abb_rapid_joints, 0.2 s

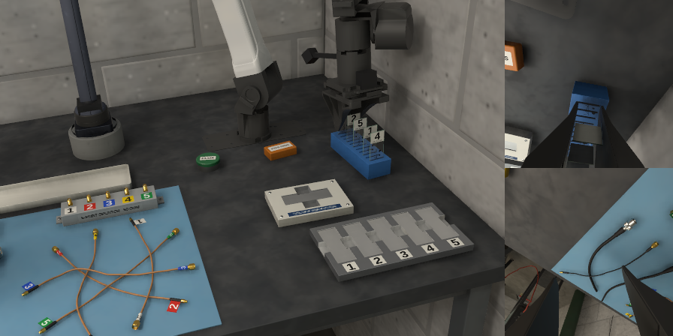R joints 7 -11 117 51 91 -45, 347 -301 114, 37 2 -93, -73 63 -28, 75. L joints -49 -17 134 57 84 -43, 168 444 50, 14 1 -99, -11 99 -1, 25. Camera 1048 56 520, -84 20 -50, 26 96 -6
T_ROB_R: MoveAbsJ [6.6,-10.7,117.4,51.5,91.1,-45.0], vmax, fine, tool0;
T_ROB_R: g_MoveTo 75.0;
T_ROB_L: MoveAbsJ [-49.0,-17.1,134.4,57.1,84.2,-42.6], vmax, fine, tool0;
T_ROB_L: g_MoveTo 25.3;

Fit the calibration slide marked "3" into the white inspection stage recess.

T_ROB_L: g_MoveTo 25.0;
